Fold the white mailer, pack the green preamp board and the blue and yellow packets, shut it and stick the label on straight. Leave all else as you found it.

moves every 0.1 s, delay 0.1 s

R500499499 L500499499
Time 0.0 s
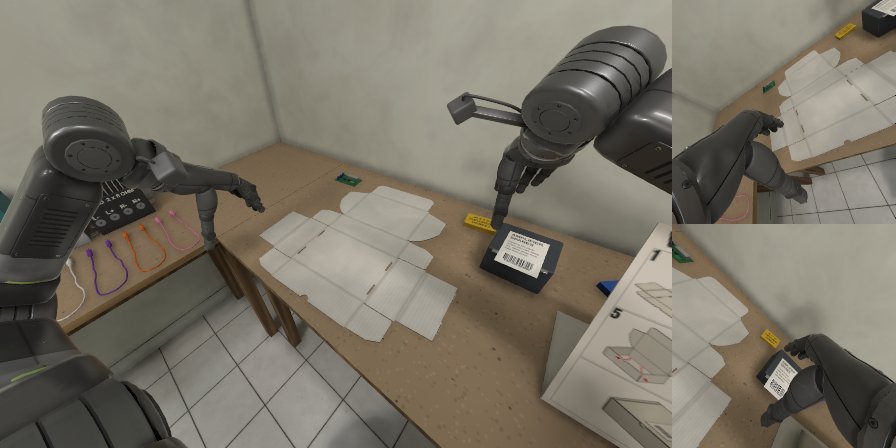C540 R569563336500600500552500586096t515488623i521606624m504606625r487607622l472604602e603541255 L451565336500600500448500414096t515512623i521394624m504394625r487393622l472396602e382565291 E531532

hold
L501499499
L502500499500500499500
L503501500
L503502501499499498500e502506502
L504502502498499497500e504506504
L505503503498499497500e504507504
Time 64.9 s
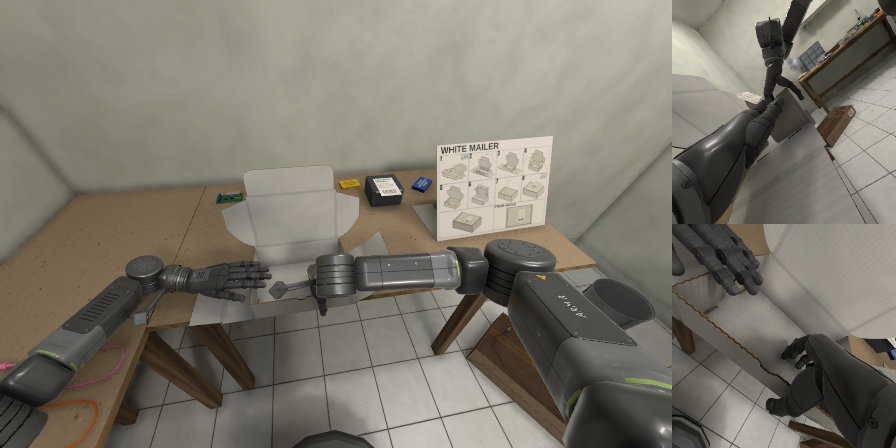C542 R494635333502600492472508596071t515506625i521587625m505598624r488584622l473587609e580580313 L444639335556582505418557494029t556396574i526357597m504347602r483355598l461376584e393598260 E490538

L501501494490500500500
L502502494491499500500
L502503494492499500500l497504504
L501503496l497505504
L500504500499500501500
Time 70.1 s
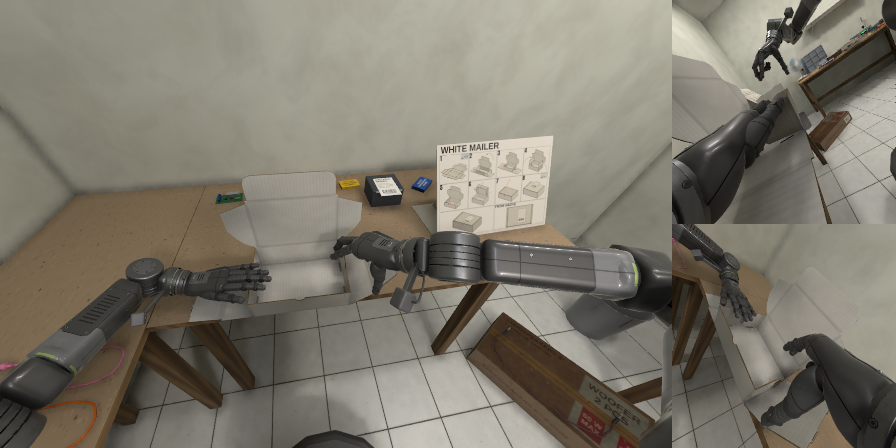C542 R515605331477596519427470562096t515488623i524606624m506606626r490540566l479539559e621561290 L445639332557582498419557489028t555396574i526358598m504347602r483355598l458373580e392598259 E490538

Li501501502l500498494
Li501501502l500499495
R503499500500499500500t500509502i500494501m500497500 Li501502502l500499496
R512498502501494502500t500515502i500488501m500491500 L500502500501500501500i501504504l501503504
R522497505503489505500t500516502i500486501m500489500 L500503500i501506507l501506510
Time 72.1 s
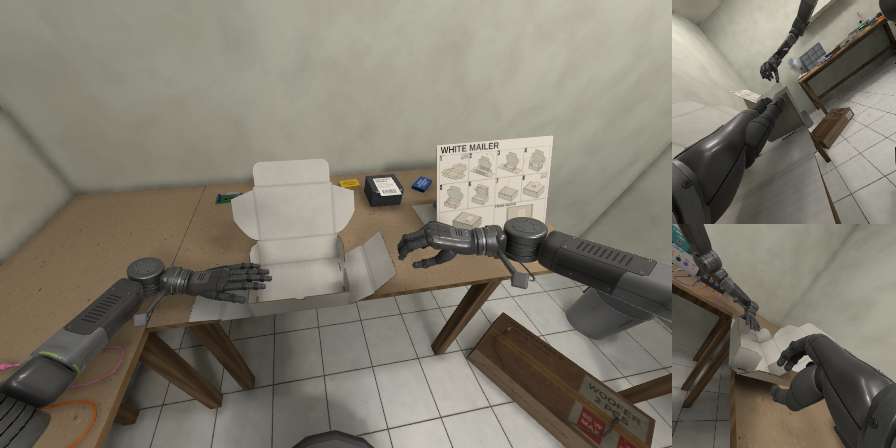C542 R549608342442581512422441518032t515524624i524571625m506571625r490540566l479539560e632562271 L444640333557582503418557492030t555396574i528354593m504347602r483355598l460377585e393598260 E490538

R511524506502497508500t500499500r500500499e492534501 Li498504505
R505525505502498508500e490532502 Li499504505
R500526504501499507500e488533502 Li499505505
R498526503501500506500e487531502 Li500505506
R497527503501501506500e486530502 Li500505506
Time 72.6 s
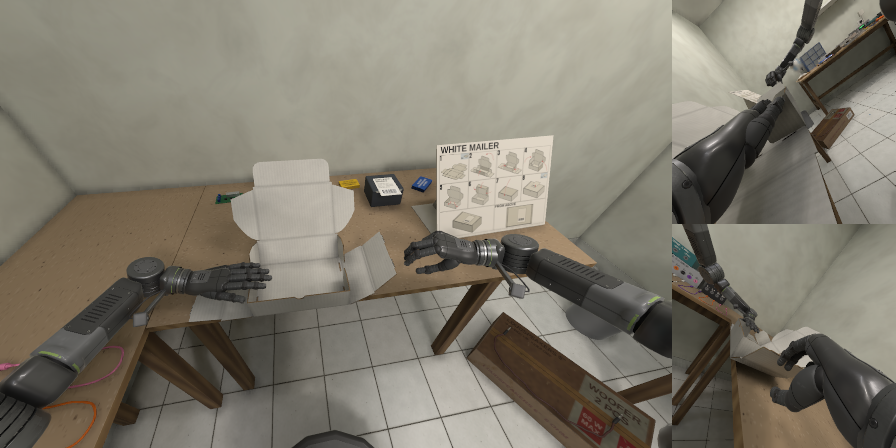C542 R554618346431572512429430512034t515522624i524571625m506571625r490540566l478539560e628578272 L444640333557582503418557492029t555396574i526357597m504347602r483355598l460377585e393598260 E490538

R496525503501500507500e484530503 Li500505506
R489517501501499506500e485527501 Li500503504
R481506498501498504500e488521500 Li501502503
R476496497501498502500e491515500 Li502502502
R476491498500497500500e492512501 Li502502502
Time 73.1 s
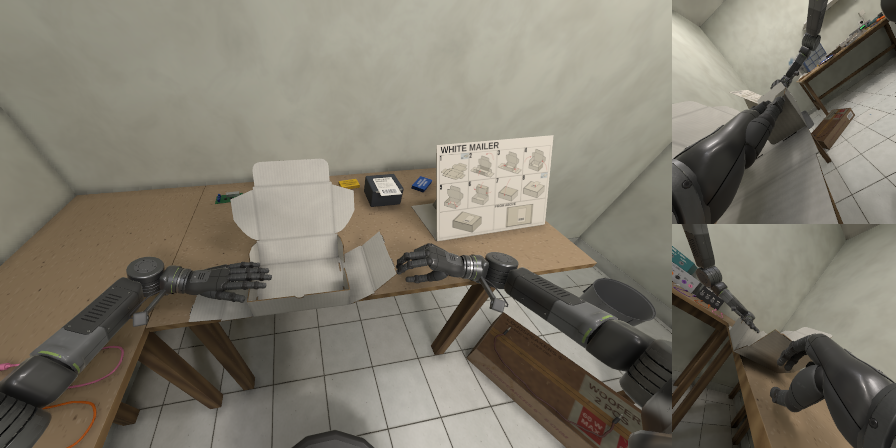C542 R550628347424564512437423510034t515522624i524571625m506571625r490540566l478539560e621591272 L444640334557582502418557491029t555396574i525357597m504347602r483355598l460377585e393598260 E490538

R478486500500497498500e493508504
R479481501500496497500e494504506 Li502503503
R477475501500495497500e492503509
R475472501500495497500e489505511 Li501503503
R471474500500494500500
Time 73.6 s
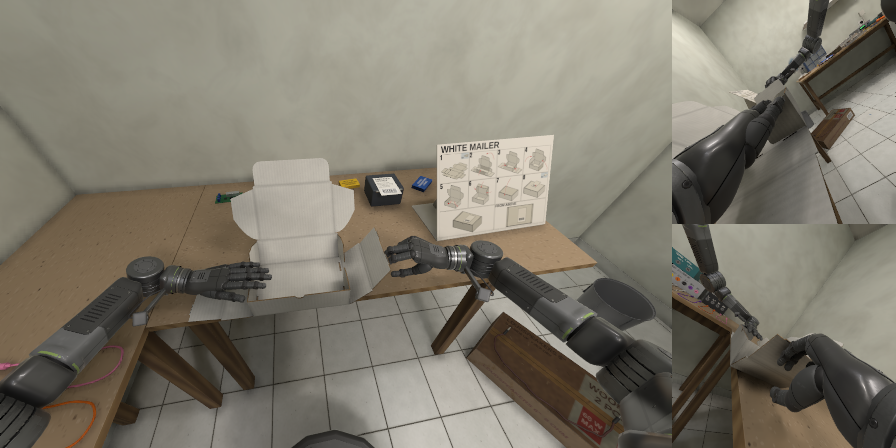C542 R538621347425566507435425506034t515522624i524571625m506571625r490540566l478539560e617595275 L444639333557582502418557491029t555396574i527357597m504347602r483355598l460377585e393598260 E490538

R468481499500493503500
R477489498500495504500m500500501
R489495499
Rm500501501
Rm500501500
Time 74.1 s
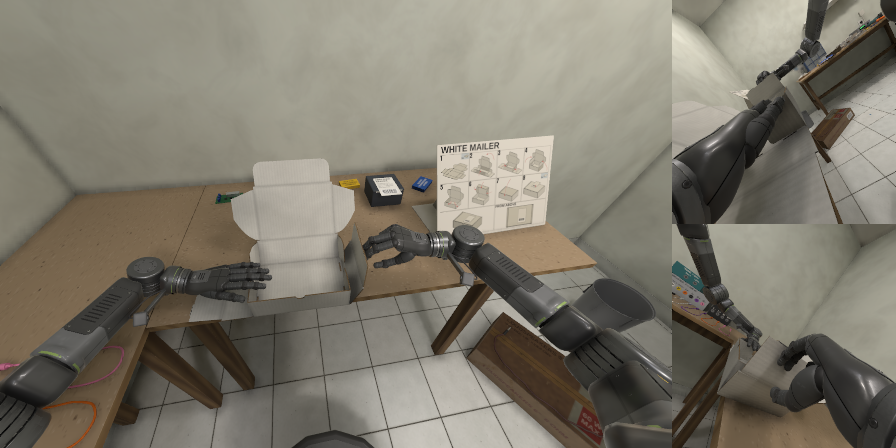C542 R527613347423564501436423501034t515522624i524571625m506571626r490540566l478539560e611598280 L445640333557582502418557491029t555396574i527357597m504347602r483355598l460377585e393598260 E490538

hold
R500499499
hold
R501499498 Li500502503
hold
R500499498
hold
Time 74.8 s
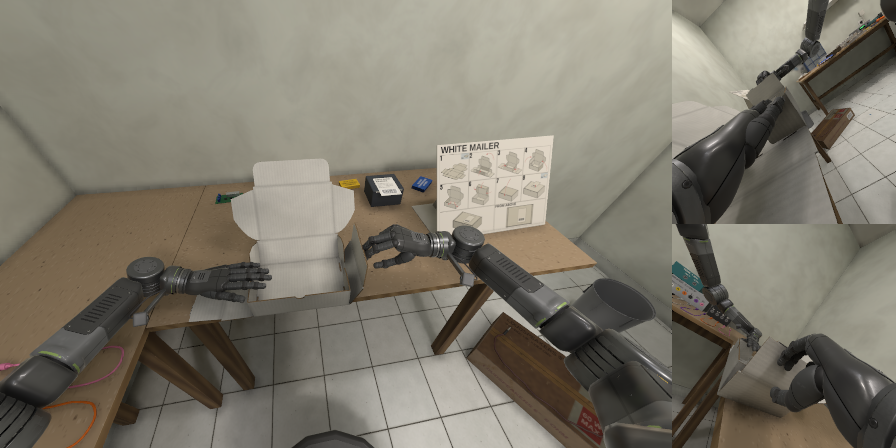C542 R527613346423564501436423501034t515522624i524571625m506571625r490540566l478539560e611598280 L444640334557582502418557492029t555396574i527356596m504347602r483355598l460377585e393598260 E490538

hold
R517495493500502496500t500497500i500502500m500503499
R532489485500506491500t500492500i500508500m500509499
R532475476498513486500t500487500i500513500m500517499
R518465469497519483500t500484500i500516500m500518500
R503466472496519485500t500482500i500517500m500516500
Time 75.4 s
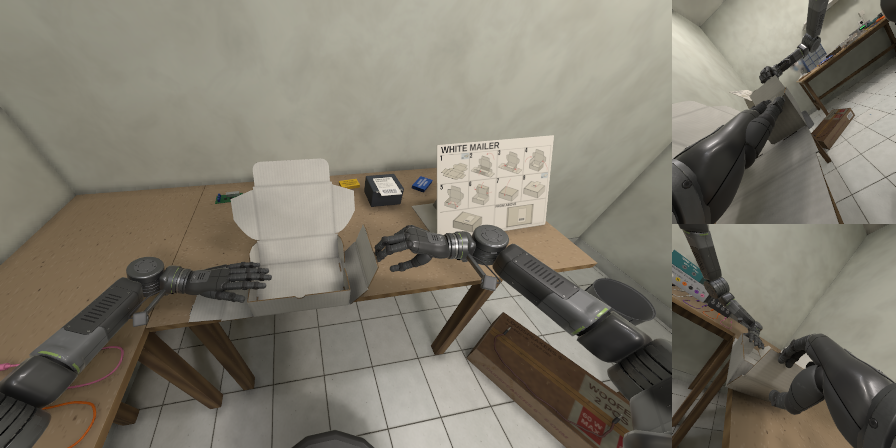C542 R537609342431572507429430508049t515515624i524579625m506581625r490540566l478539560e622590271 L444640333557582502418557491029t555396574i527356597m504347602r483355598l460377585e393598259 E490538

R492477479496516488500t500487500i500512500m500510501e523446487
R487485486495514491500e512460496
R487486489495514491500 Li501503503
R485488490494513492500i500501500
R481492492494512493500
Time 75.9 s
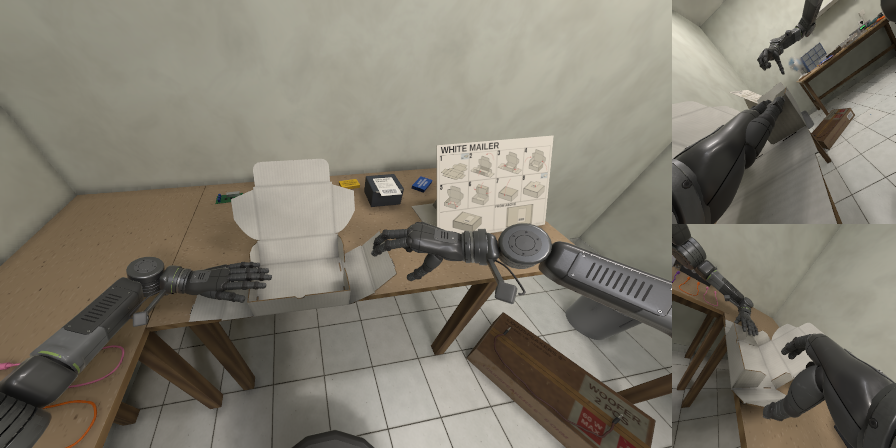C542 R536599332452586517421449534084t515497624i524596625m506597626r490540566l478539560e634565265 L444640334557582502418557491029t555396574i527357597m504347602r483355598l460377585e393598260 E490538

R479497495493512494500
R478498497493512494500e489511522
R478498498493512494500e486513526
R471498496491516491500e476518540
R460499495487522488500e454519563
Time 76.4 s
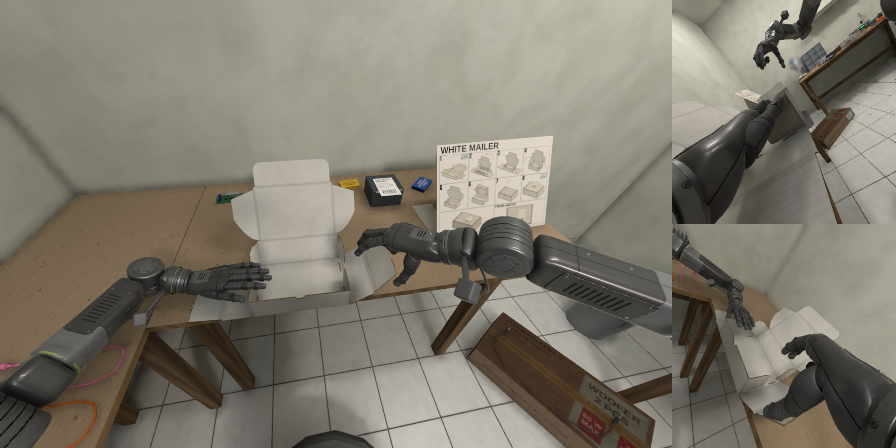C542 R526597330465592516425463555085t515497624i524597625m506597626r490540566l478539560e630567274 L444640334557582502418557492029t555396574i527357597m504347602r483355598l460377585e393598260 E490538

R451497495485527486500e433513579
R447498496484529484500e412506582
R447503495484529484500e401501570
R449511496484529484500
R460524498488523487500 Li500502503
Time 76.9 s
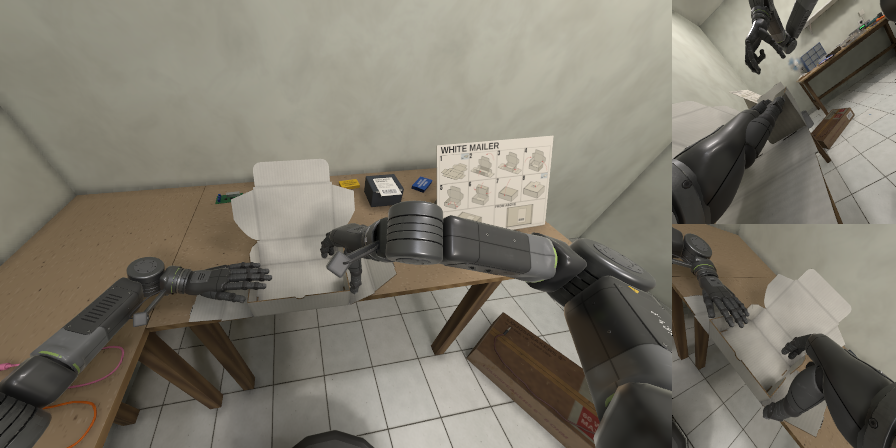C542 R504598327491600500452496588085t515497624i524597625m506597626r490540566l478539560e596573308 L445640334557582502418557492029t555396574i527357597m504347602r483355598l460377585e393598260 E490538

R477538501493513492500
R491547505497505497500
R499549507 Li501502503
R500547509e504519492
R500544510e504519491 Li501502502
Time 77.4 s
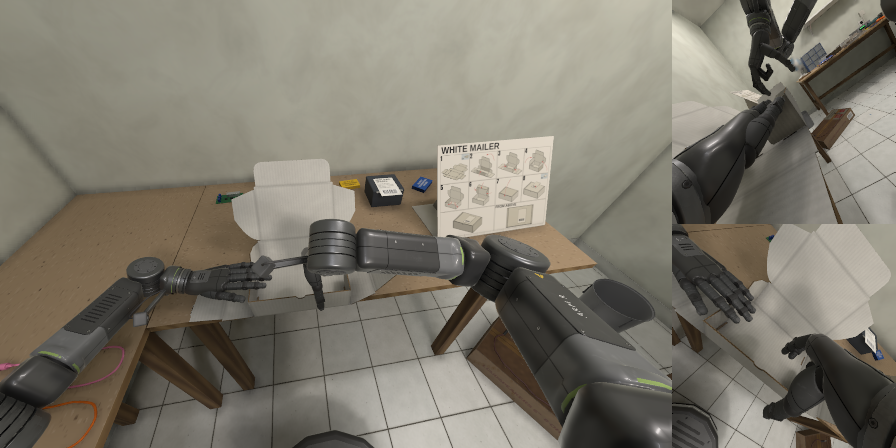C542 R493616328503599488473512595085t515497624i524597625m506597626r490540566l478539560e576581313 L445640334557582503418557492030t555396574i526355596m504347602r483355598l460377585e393598260 E490538

R499537511e501520491 Li501504504
R499531510 Li501504505
R500522506
R503515500 Li502504504
R504510496 Li502503503
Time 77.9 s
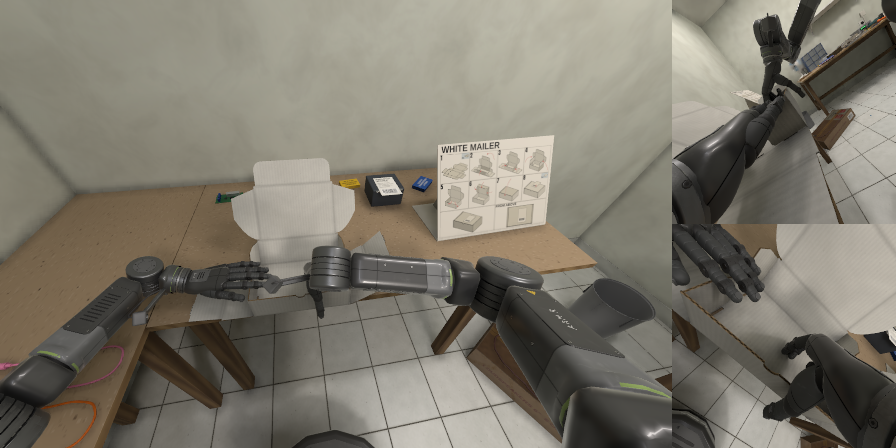C542 R492634333503599489472512595085t515497624i524597625m506597625r490540566l478539560e577589309 L445639334557582502419557491029t555396574i526356597m504347602r483355598l460377585e393598259 E490538

hold
Li503504503
Li503503501
hold
Li503502500
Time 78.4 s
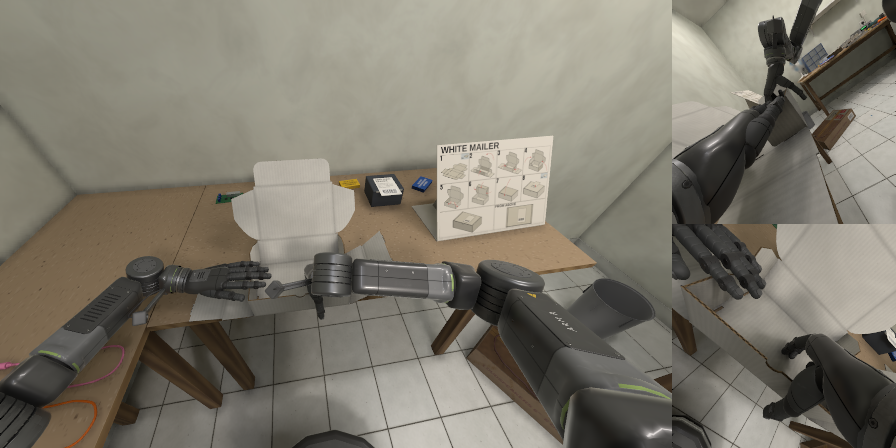C542 R492634333502600492472508596085t515497624i524597625m507597624r490540566l478539560e578590309 L445639334557582502419557491029t555396574i526357598m504347602r483355598l460377585e393598260 E490538

Rm499500502 Li501504502
Li500502501
Ri500498500m500497502 L501498501
Rt500508501i500496501m500494502l501500499 L500486506
R503508499t501518501i499491501m500490501r500500497l501500497 L498473514499500501500i499499500e498486511
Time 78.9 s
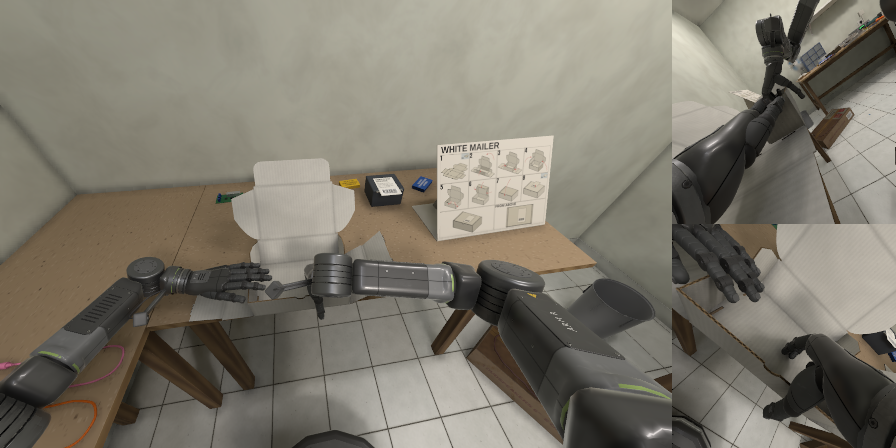C542 R492634333502600492472508596085t515497624i524596625m506597624r490540566l478539560e578590309 L445640334557582502418557492027t555396574i528359597m504347602r483355598l460377585e393598260 E490538

Rt501525500i499488501m500486500 L495472527498499500500i499500502e507482525
Rt501517500i499491501m500488500r500500497l501500497 L493484535497499500500i499499501e519483537
Rt500508499i499489500m500490500r500500497l501500497 L496501525496500500500i499500501
Rt500503499i500486500m500493500r500500497 L500511508496501500500i499498499
Rt500501499i500487500m500496500r500500497l500500498 L502513493496502500500i500498498
